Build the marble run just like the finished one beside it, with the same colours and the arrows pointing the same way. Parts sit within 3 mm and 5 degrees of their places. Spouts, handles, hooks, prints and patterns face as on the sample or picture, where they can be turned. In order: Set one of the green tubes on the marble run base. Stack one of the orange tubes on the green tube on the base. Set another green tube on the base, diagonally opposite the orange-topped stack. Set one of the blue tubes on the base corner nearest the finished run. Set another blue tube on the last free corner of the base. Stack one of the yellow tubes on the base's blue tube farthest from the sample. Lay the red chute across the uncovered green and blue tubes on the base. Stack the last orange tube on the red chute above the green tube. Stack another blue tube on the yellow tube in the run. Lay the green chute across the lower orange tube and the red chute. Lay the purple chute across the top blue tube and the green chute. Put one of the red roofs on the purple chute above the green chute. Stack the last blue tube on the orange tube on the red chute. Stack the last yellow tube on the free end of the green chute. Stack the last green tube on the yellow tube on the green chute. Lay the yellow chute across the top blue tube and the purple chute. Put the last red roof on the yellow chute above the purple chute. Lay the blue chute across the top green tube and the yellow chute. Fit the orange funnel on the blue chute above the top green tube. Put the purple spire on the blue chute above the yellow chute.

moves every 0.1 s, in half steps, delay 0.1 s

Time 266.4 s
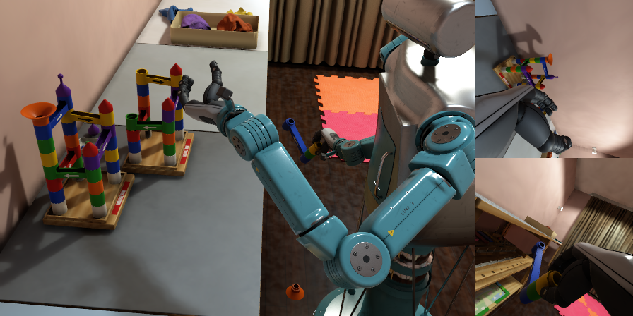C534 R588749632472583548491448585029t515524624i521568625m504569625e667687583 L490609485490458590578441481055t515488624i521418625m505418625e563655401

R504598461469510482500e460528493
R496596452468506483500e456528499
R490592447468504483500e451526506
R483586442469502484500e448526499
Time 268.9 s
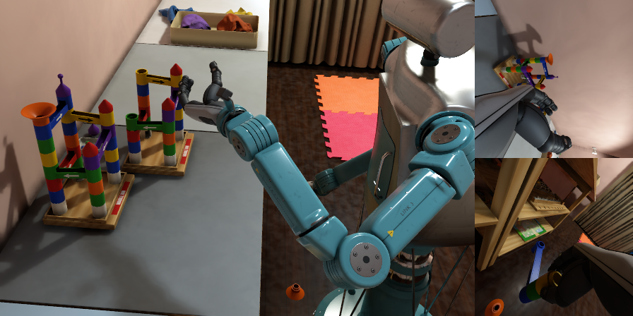C534 R583794604500600500489500599029t515524624i522568625m504570625e643700579 L490610485490458590578441481055t515488624i521418625m505418625e563656401

R501538498e499536492 L497540500e490550503
R501546498e496540492 L500548500e492556501
R500554500e490542493 L499556502501500498500e494560501
R499550502e491542496 L499552502e493556500
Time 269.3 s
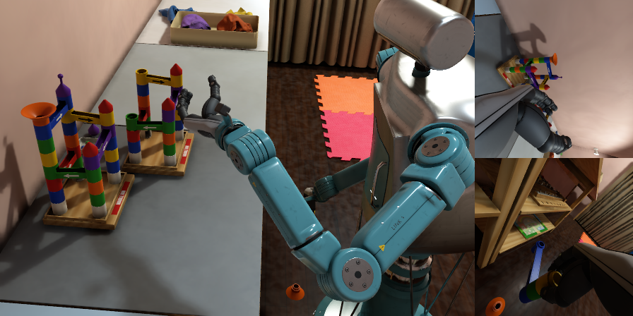C534 R584801604501600500489500599029t515524624i522568625m504570625e642707578 L489617485490458590578440481055t515488624i521418625m505418625e561666402

R500544500e495540496 L500544500e491552498
R503540500e500538497 L498542499e490548497
R503542500e497538498 L498542499e490548497
R500540500e497538498 L500542500e488548499
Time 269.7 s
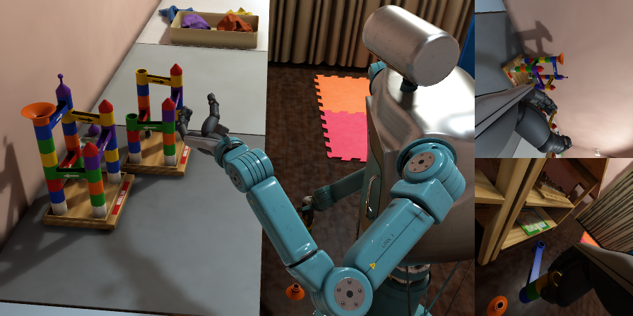C534 R584813604500600500489500599029t515524624i522568625m504570625e641716577 L489629485489458590578440481055t515488624i521418625m505418625e560678401

R498540499e497538498 L500542500e488550499
R500540500501500498500e497538498 L500540500e488548499
R503542500e496538499 L500542500e490548497
R500542500e496538499 L500542500e490548497
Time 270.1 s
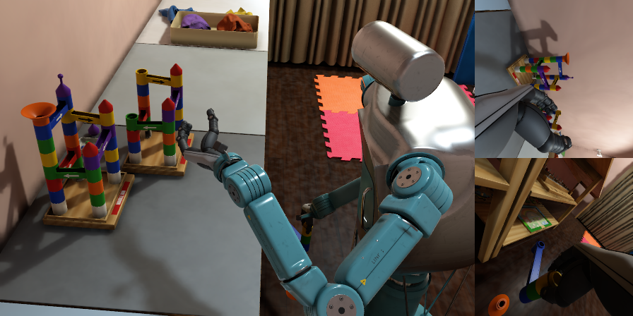C534 R584822604501600500489500599029t515524624i522568625m504570625e640724576 L488638485489458590578440481055t515488624i521418625m505418625e557688401

R500542500e497538498 L500542500e490548497
R500544500e497538498 L500544500e490550497
R500544500e496538499 L500544500e488550499
R500540500e497536500 L500540500498500499500e487548498
